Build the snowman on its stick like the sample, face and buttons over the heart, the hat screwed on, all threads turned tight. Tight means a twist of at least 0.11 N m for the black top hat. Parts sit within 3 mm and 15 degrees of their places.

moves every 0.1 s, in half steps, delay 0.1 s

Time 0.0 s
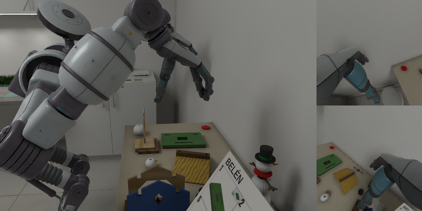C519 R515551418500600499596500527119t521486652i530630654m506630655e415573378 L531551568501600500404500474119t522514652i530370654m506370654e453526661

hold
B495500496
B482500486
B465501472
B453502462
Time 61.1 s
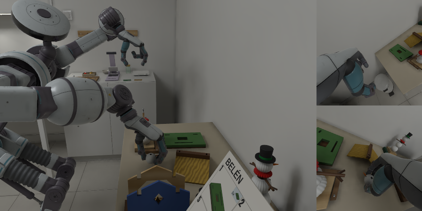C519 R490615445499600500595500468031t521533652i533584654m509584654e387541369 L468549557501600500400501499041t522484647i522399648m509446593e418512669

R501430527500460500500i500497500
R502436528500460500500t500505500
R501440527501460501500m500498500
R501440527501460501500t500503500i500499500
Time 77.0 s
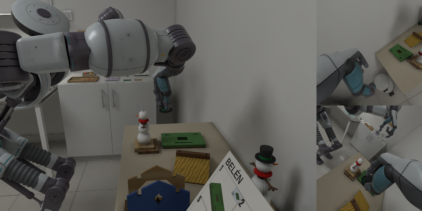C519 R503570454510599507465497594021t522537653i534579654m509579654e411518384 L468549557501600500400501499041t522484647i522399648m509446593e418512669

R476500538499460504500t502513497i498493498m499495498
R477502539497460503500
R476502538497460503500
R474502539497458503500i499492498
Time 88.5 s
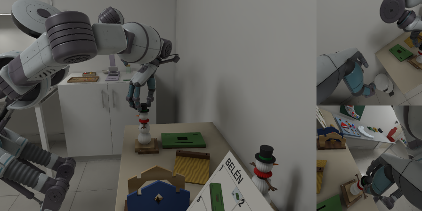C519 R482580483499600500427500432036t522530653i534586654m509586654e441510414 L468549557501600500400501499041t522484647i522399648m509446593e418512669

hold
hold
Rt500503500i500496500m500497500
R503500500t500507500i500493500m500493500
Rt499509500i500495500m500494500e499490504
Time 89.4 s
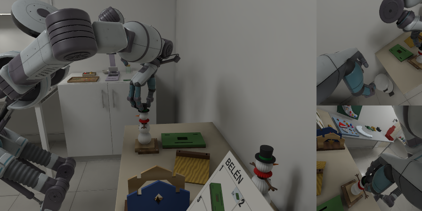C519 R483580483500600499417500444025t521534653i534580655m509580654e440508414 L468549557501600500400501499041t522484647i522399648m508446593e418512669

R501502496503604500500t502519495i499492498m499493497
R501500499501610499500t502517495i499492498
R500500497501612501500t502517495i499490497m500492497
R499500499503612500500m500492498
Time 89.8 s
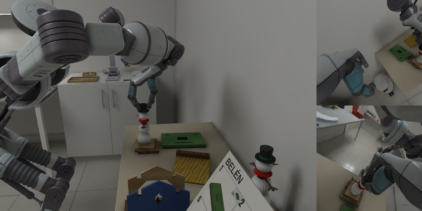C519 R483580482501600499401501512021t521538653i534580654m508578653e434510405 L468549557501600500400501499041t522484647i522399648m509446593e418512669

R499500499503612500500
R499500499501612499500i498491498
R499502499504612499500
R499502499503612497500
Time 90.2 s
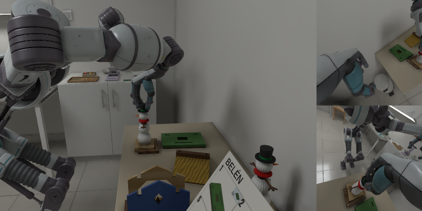C519 R483580482500600498437502578020t521537653i534579654m509578654e419514391 L468549557501600500400501499041t522484647i522399648m509446593e418512669

R497502497503612497500
R497502500503604497500e410532437
R497502500503594497500
R497502500503586497500
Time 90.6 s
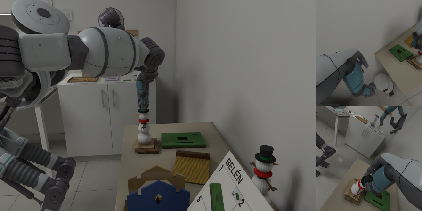C519 R483581482500600498499502600020t521537653i534579654m509577654e405517381 L468549557501600500400501499041t522484647i522399648m509446593e418512669

R496502501503580497500
R497502503501576499500
R499502501500574497500e466480494
R499502501500574497500
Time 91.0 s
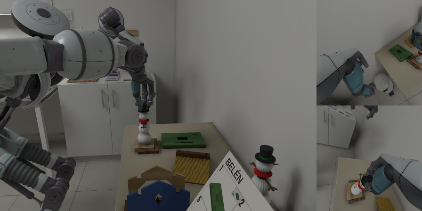C519 R482581482499600500559501581020t521537653i534579655m509577654e393516376 L468549557501600500400501499041t522484647i522399648m509446593e418512669

R497502500500572497500
R499502501499572499500
R497502503499574499500e510448527
R497502503499574499500e531478523
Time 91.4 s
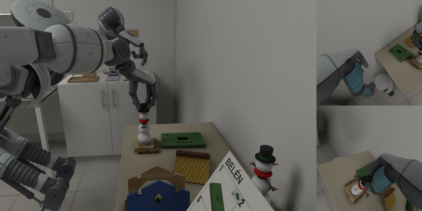C519 R482581482500600500591500542020t521537653i534579655m509578654e391507380 L468549557501600500400501499041t522484647i522399648m509446593e418512669

R499504501499578499500e551494523
R500504500497586500500e566468545
R499502501497596500500
R500502503497604500500
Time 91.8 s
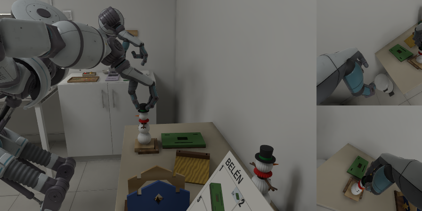C519 R482581482500600500599500486020t521537653i534579655m509578654e402500388 L468549556501600501400501499041t522484647i522399648m509446593e418512669

R500502503497608500500
R500502503497610500500e579410630
R501500501497612500500
R501500501497612500500e581470603
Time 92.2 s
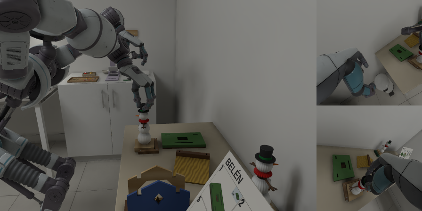C519 R482581482500600501563500422020t521537653i534579655m509578654e417482411 L468549557501600500400501499041t522484647i522399648m509446593e418512669

R501500501497610500500t504517495m500493497e577500579
R501502501497600503500
R500502500497584503500
R500500500499550501500
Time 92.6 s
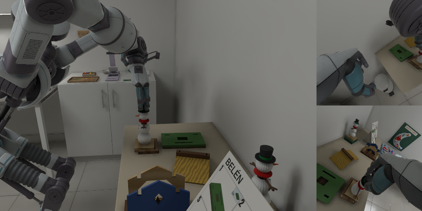C519 R482581482500600500495500400020t522537653i534579655m509577654e429481424 L468549557501600500400501499041t522484647i522399648m509446593e418512669

hold
hold
hold
hold
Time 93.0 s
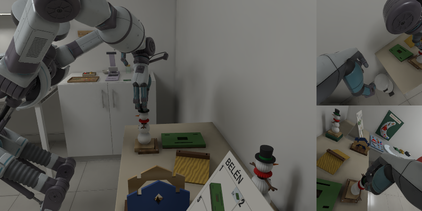C519 R482581482500600499481500402020t522537653i534579655m509577654e429481425 L468549557501600500400501499041t522484647i522399648m509446593e418512669

Rt502516495
Rt501508498i499495499m500497499
Rt500499500i500501500m500500501
Rm500501500
Ri500501500
R500502500500498500500t501500500i500501500m500501500
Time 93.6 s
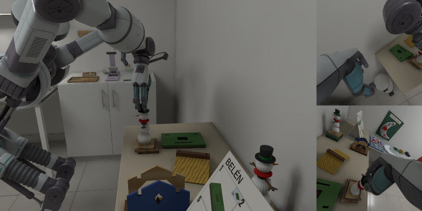C519 R482581482500600499481499402024t522535653i534581655m509578654e429481426 L468549557501600500400501499041t522484647i522399648m509446593e418512669

R500502500500492500500t500499500i500502500m500502500
R500500500500466500500t500495500i500506500m500507500e492508480
R500500500500436500500t500493500m500508500
R499500499501410501500t500496500i500503500
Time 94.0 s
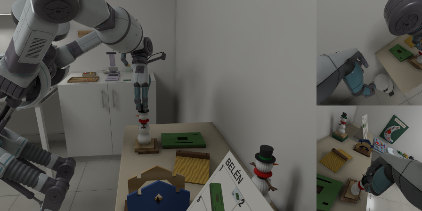C519 R482581483500600499503499400034t522531653i534586655m509585654e428482422 L468549557501600500400501499041t522484647i522399648m509446593e418512669

R496500499500396500500m500502500e451528419
R496500499500390500500
R499500499500388500500
R500500497503388500500
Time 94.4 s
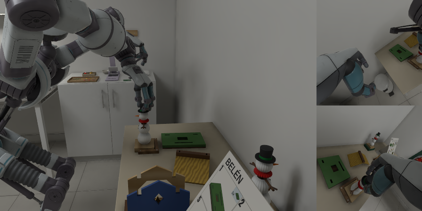C519 R482581482499600498563499422037t522529653i534586655m509587654e420487410 L468549557501600500400501499041t522484647i522399648m509446593e418512669

R499500499503390500500
R499500499503394500500e424616385
R499500499501398499500
R501500499504406499500e433598423
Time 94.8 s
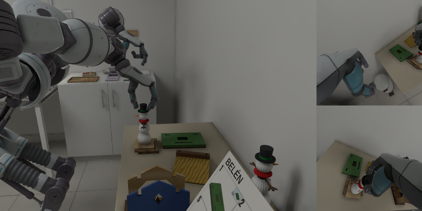C519 R482581482499600498600501495037t522529653i534586655m509587654e402509383 L468549557501600500400501499041t522484647i522399648m509446593e418512669

R501500499504414499500
R501500501503420500500
R503500500503422500500
R503500500503424500500
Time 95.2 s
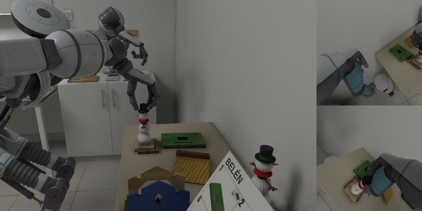C519 R482581482501600498586501550037t522529653i534586655m509587654e394522375 L468549557501600500400501499041t522484647i522399648m509446593e418512669

R503500497503426500500
R501500499501426501500e514520500
R503498500501424501500
R501500501501422504500
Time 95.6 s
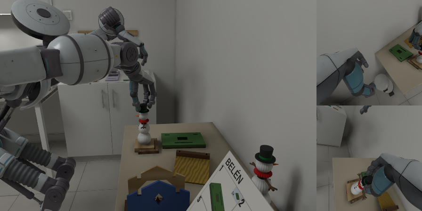C519 R482581482502600498549501587037t522529653i534586655m509587654e396526374 L468549557501600500400501499041t522484647i522399648m509446593e418512669

R503500500501418504500
R503500500500414503500
R503500503501408501500
R503500503500398503500
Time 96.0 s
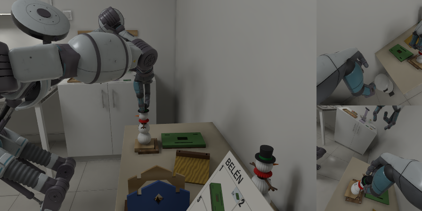C519 R482581482502600499500501600037t522529653i534586655m509587654e403524378 L468549557501600500400501499041t522484647i522399648m509446593e418512669

R503500503500392503500
R501498504497388503500
R501500504497388503500
R501498504497388503500
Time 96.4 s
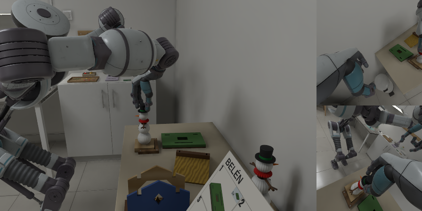C519 R483581482502600500425501566037t522529653i534586655m509587654e424517393 L468549557501600500400501499041t522484647i522399648m509446593e418512669

R500498503497388503500
R500498503497388503500
R499500501496388501500
R499500501496388501500
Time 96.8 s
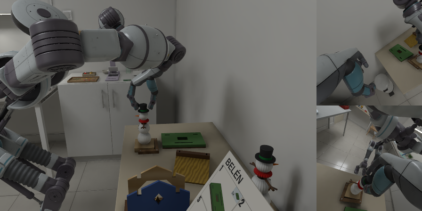C519 R483581482501600501400501495037t522529653i534586655m509587654e437513407 L468549557501600500400501499041t522484647i522399648m509446593e418512669

R499498501496394501500
R500498503497404500500e518478536
R499498501497430500500
R499498501497464500500
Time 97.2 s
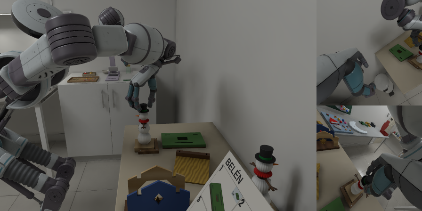C519 R483581483500600501424500435037t522529653i534586655m509587654e441510413 L468549557501600500400501499041t522484647i522399648m509446593e418512669

hold
hold
hold
hold
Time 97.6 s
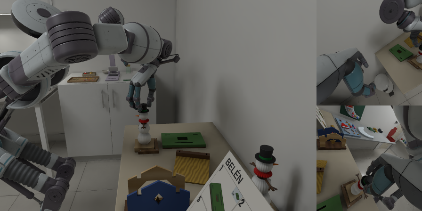C519 R483580483500600500427499432037t522529653i534586655m509587654e442510414 L468549557501600500400501499041t522484647i522399648m509446593e418512669

hold
R499500499t499503500i500495499m500497500
Rt499507500i500494499m500494500
Rt500510500i500495500m500491500
R500500500500506500500t500504500i500497500m500496500
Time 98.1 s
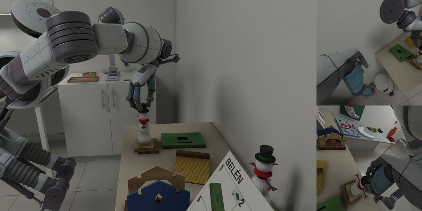C519 R482580482500600500427499432025t521535653i534581654m509581654e441510414 L468549557501600500400501499041t522484647i522399648m509446593e418512669

R500500500501534499500t500498500i500496500m500495500
R501502499501566499500t501505498i499498499m500498499
R503502497500592500500t502513497i499496499m500496498
R501502499501604501500t502520495i499494498m500494497
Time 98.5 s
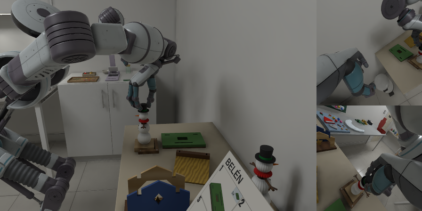C519 R483581482501600499406500465022t521537653i534580654m509579654e440510412 L468549557501600500400501499041t522484647i522399648m509446593e418512669

R500500497503610500500t502517495i499493498
R500500497503612500500t501517495i498491498m499492497
R500500497503612500500
R499502499503612500500
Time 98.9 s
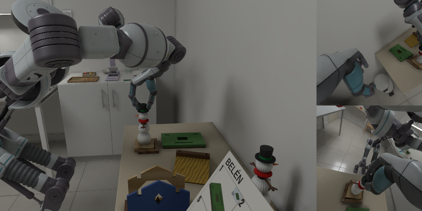C519 R483581482500600499405501531021t521538652i534580654m509579654e434511404 L468549557501600500400501499041t522484647i522399648m509446593e418512669

R499502499503612500500
R499502499503614500500
R499502499503612497500
R497502497503610497500
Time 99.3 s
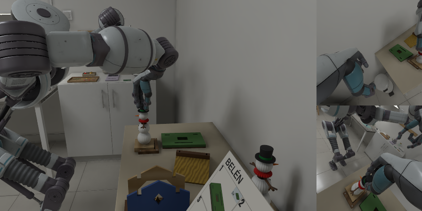C519 R483581482500600498463502593020t521538653i533580654m508579654e414516387 L468549557501600500400501499041t522484647i522399648m508446593e418512669

R499502499503602497500
R497502500504594499500
R499502501503586497500
R499502501503580497500
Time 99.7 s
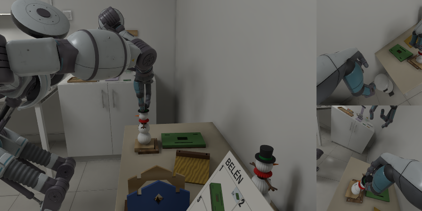C519 R482581482499600499529501596020t521538653i533579654m508579654e399520377 L468549557501600500400501499041t522484647i522399648m509446593e418512669

R499502501500576497500
R497502500500574497500
R499502501500572497500
R499502501501572499500
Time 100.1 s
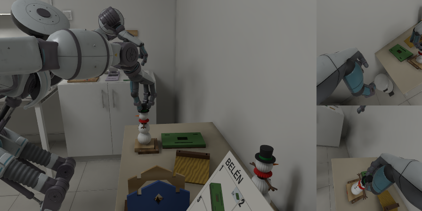C519 R482581482500600500573500569020t521538653i533579654m508579654e391516376 L468549557501600500400501499041t522484647i522399648m509446593e418512669

R499502501499572499500e497448520
R499502501499572499500e510452524
R499502501499574499500e528472523
R500502500497578500500e549488525
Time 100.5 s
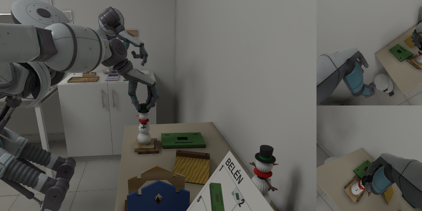C519 R482581482500600500595500531020t521538653i533579654m508579654e391509379 L468549557501600500400501499041t522484647i522399648m508446593e418512669

R500502500497586500500e566468545
R499502501497594500500
R500502503497602500500
R500502503497608500500e579392621
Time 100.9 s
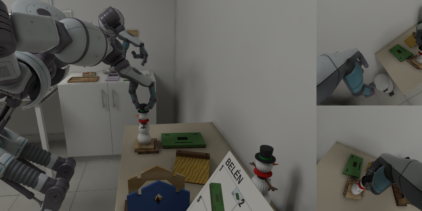C519 R482581482500600501596500470020t521538652i533580654m508579654e402502387 L468549557501600501400501499041t522484647i522399648m509446593e418512669

R501502501497612500500
R500502500496612501500
R500500500497612503500
R501500501497610503500e562466601
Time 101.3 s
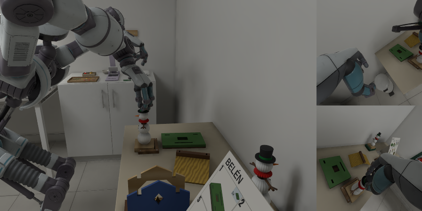C519 R482581482501600501539501408020t521538653i533579654m508579654e420481415 L468549557501600500400501499041t522484647i522399648m509446593e418512669

R501502501497602503500
R501502501497586503500
R500500500499552501500
R500500500499520501500
